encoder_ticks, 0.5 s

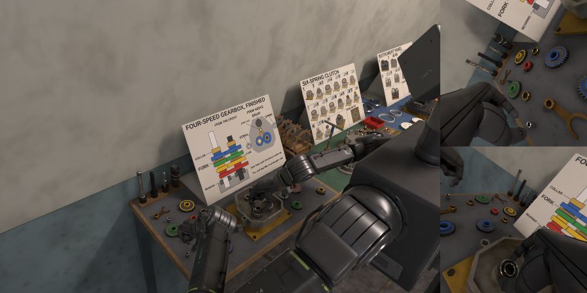R joints 48 32 -80 116 25 -65 71, 427 20 62, -8 23 -97, 94 34 0, 16, tips 13 20 104, 13 58 105, 5 38 52, -9 35 47, -18 35 43. L joints 11 59 -35 126 19 -70 39, 441 279 60, 4 24 -97, -98 17 0, 9, tips 12 -24 105, 13 -54 105, 5 -37 62, -8 -34 56, -18 -33 50. Torso joints 811. Base. Camera -58 611 825, 62 -54 -57, -64 -77 3
2599,2413,1139,3371,2333,1312,2851,16,13,20,104,13,58,105,5,38,52,-9,35,47,-18,35,43,2171,2723,1647,3477,2267,1253,2490,9,12,-24,105,13,-54,105,5,-37,62,-8,-34,56,-18,-33,50,811,0,0,2048

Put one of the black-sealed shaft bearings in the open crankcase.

2594,2413,1138,3375,2327,1309,2854,0,14,35,100,15,45,102,5,38,52,-9,35,47,-18,35,43,2170,2724,1647,3478,2267,1253,2490,8,12,-24,104,13,-55,105,5,-37,62,-8,-34,56,-18,-32,50,811,0,0,2048
